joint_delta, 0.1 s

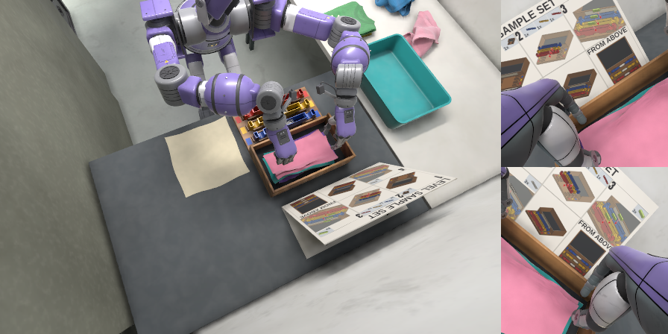R joints 146 6 -88 67 72 -78 52, 667 69 132, 3 -5 -100, 98 18 2, 12, tips 15 28 124, 15 66 126, 7 44 74, -10 41 66. L joints 132 55 -72 90 75 -76 38, 652 257 110, 2 -13 -99, -100 0 -2, 28, tips 15 -17 124, 15 -77 125, 7 -44 74, -10 -40 66. Torso joints 209. Base. Camera 918 -153 933, -29 13 -95, 31 95 4

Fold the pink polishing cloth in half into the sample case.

R497500499500499502500499t500500500i499501499m500500500r500500500 L472505493502477528514501t500501500i500500500m500500500r500499499 T502
